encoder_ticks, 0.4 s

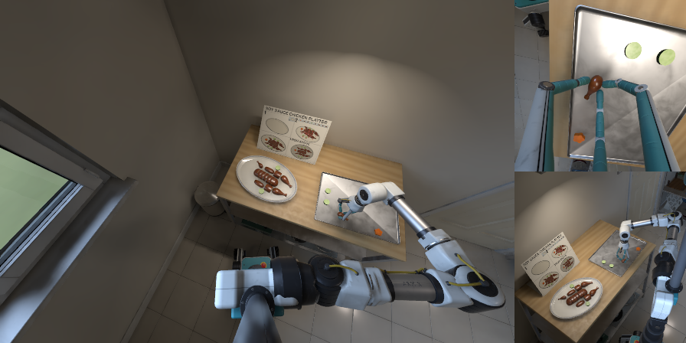R joints 60 102 -75 111 -90 73 -130, 323 -496 52, 0 0 -100, 77 -63 0, 22, tips 0 -29 201, 9 5 199, -10 5 200. Torso joints 378. Base. Camera 60 -14 1036, 49 -1 -87, -4 -100 -1
2729,3203,1200,3310,1024,2881,565,22,0,-29,201,9,5,199,-10,5,200,378,0,0,2048

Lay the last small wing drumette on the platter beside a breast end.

2740,3200,1212,3319,1021,2906,617,18,0,-27,201,8,2,198,-11,5,200,379,0,0,2048
